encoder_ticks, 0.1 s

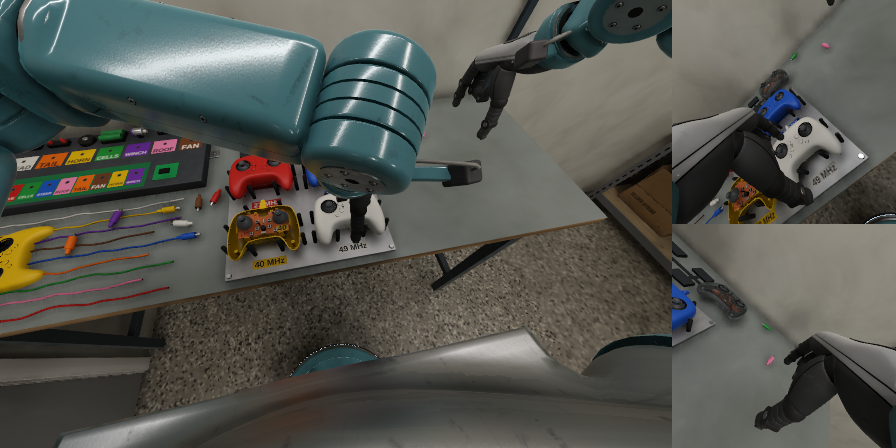R joints 119 75 -90 121 73 -74 48, 531 -330 143, 0 0 -100, 100 1 0, 56, tips 15 -1 124, 15 95 126, 6 43 74. L joints 118 -1 -89 116 76 -98 115, 390 -69 105, -13 0 -99, -99 0 13, 56, tips 15 1 124, 16 -95 125, 6 -44 74. Torso joints 164. Base. Camera 199 -13 399, 50 -10 -86, -19 -98 0
3404,2901,1028,3421,2882,1205,2590,56,15,-1,124,15,95,126,6,43,74,3393,2042,1040,3365,2908,929,3360,56,15,1,124,16,-95,125,6,-44,74,164,0,0,2048

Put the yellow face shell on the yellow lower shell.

3404,2901,1027,3421,2881,1204,2591,56,15,-1,124,15,95,126,6,43,74,3396,2138,1060,3443,2914,937,3303,56,15,2,124,16,-95,126,6,-43,74,164,0,0,2048
